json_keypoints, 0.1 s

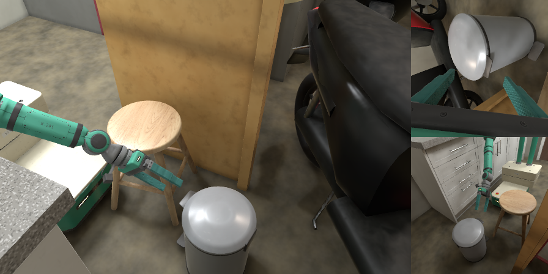R 528 18 432, 74 23 -63, -66 11 -74, 110. Camera 886 -477 1279, -29 63 -72, 90 43 1
{"arm": {"points": [438.9, -9.3, 507.7, 571.1, 10.7, 480.2, 484.7, 25.4, 383.8]}}

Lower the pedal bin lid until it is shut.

{"done": true}
